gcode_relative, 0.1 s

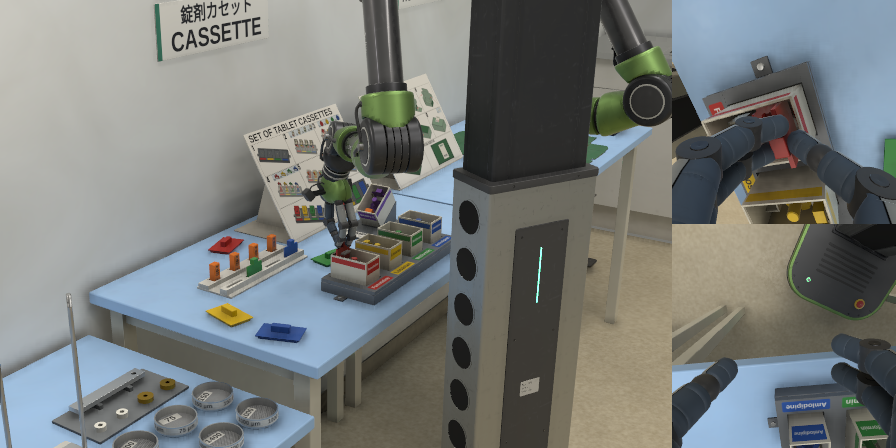R 221 -229 153, 0 1 -100, -49 87 1, 68, tips 0 -43 145, 12 42 147, -12 42 147. L 280 177 112, -24 -1 -97, 97 8 -24, 2, tips 0 11 145, 12 -5 145, -12 -11 147. Base. Camera -1414 1069 860, 83 -43 -35, -46 -89 0

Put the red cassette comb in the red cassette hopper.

T1 G91 G1 X0.0 Y0.0 Z0.0 A0.0 B0.0 C0.0 S68.1
T2 G91 G1 X0.0 Y0.0 Z-0.4 A0.0 B0.0 C0.0 S0.3
